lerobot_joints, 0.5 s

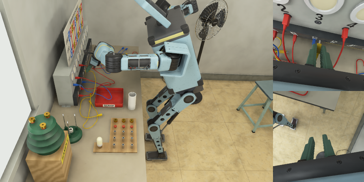R joints 99 145 -104 128 98 -55 -53, 108 -553 102, 22 12 -97, 49 -87 0, 22. L joints 119 18 -106 96 59 -71 87, 589 42 141, 53 1 -85, 0 -100 -1, 11. Torso joints 426. Base. Camera 314 1429 1117, -4 -77 -64, -100 1 6
{"right_j1.pos": 99.3, "right_j2.pos": 145.1, "right_j3.pos": -104.4, "right_j4.pos": 128.4, "right_j5.pos": 97.9, "right_j6.pos": -54.7, "right_j7.pos": -53.1, "right_grip.pos": 20, "left_j1.pos": 118.7, "left_j2.pos": 17.5, "left_j3.pos": -105.7, "left_j4.pos": 95.8, "left_j5.pos": 59.1, "left_j6.pos": -71.2, "left_j7.pos": 87.2, "left_grip.pos": 10, "t1.pos": 425.8, "forward.pos": 0.0, "left.pos": 0.0, "turn_left.pos": 0.0}

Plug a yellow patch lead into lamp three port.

{"right_j1.pos": 99.3, "right_j2.pos": 145.1, "right_j3.pos": -104.4, "right_j4.pos": 128.4, "right_j5.pos": 98.0, "right_j6.pos": -54.7, "right_j7.pos": -53.1, "right_grip.pos": 20, "left_j1.pos": 118.4, "left_j2.pos": 17.6, "left_j3.pos": -105.3, "left_j4.pos": 93.6, "left_j5.pos": 59.2, "left_j6.pos": -70.3, "left_j7.pos": 85.6, "left_grip.pos": 0, "t1.pos": 425.9, "forward.pos": 0.0, "left.pos": 0.2, "turn_left.pos": 0.0}
